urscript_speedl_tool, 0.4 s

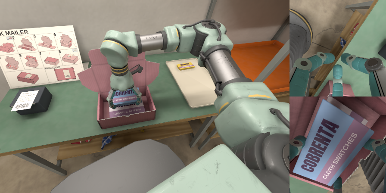R -85 425 366, 0 100 0, 21 0 -98, 105, tips 0 -67 147, 49 29 147, -49 29 147. L -401 340 99, -10 98 18, -95 -15 28, 14, tips 0 15 146, 13 -8 146, -13 -8 147. Base. Head -28 48. Camera 531, 0 74 67, 100 0 0

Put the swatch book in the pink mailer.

speedl(in_tool([0.001, 0.003, 0.057, 0.00, 0.00, 0.00]), a=5) # right
rq_move(94) # right
set_thumb([0.000, 0.000, 0.000]) # right
set_index([0.000, 0.000, 0.000]) # right
set_middle([0.000, 0.000, 0.000]) # right
speedl(in_tool([0.000, 0.000, 0.000, 0.00, 0.00, 0.00]), a=5) # left
rq_move(229) # left
set_thumb([0.000, 0.000, 0.000]) # left
set_index([0.000, 0.000, 0.000]) # left
set_middle([0.000, 0.000, 0.000]) # left
set_base([0.000, 0.000, 0.000])
set_head([0.00, 0.00])
